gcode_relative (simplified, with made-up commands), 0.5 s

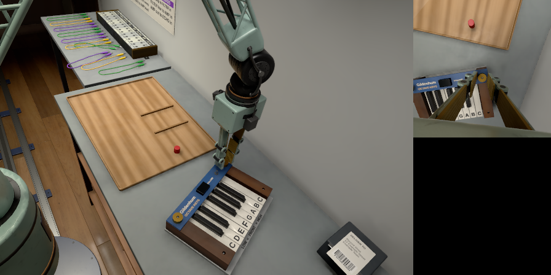R 644 -263 91, 0 0 -100, 100 -4 0, 33. Base. Camera 142 -604 732, 55 48 -69, 74 -66 13

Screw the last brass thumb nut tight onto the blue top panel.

G91 G1 X-0.1 Y0.0 Z-1.0 A0.0 B0.0 C44.5 S32.8
